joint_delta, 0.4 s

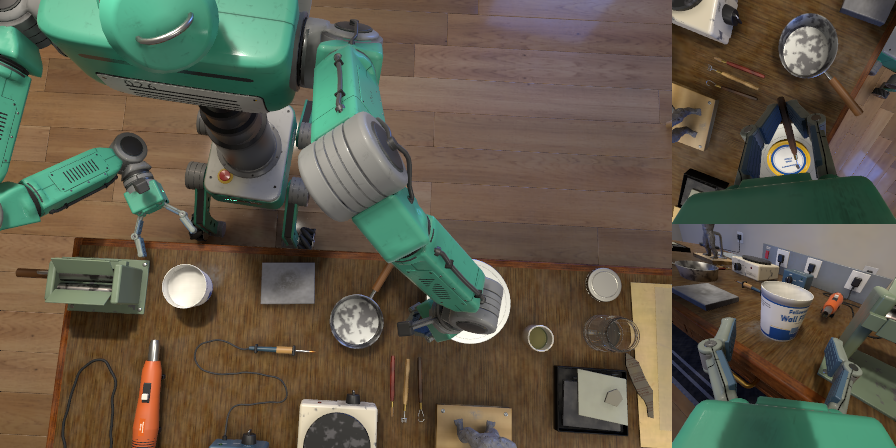R joints 89 8 29 135 -35 104 130, 363 -45 62, 81 57 -9, 58 -82 0, 100. L joints 138 2 -43 108 60 -54 50, 452 490 161, 20 -25 -95, -78 -63 0, 9. Torso joints 240. Camera 454 328 1182, -17 -2 -99, -15 99 1

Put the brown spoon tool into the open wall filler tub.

R499499500499500500500500 L552449598577575522477496
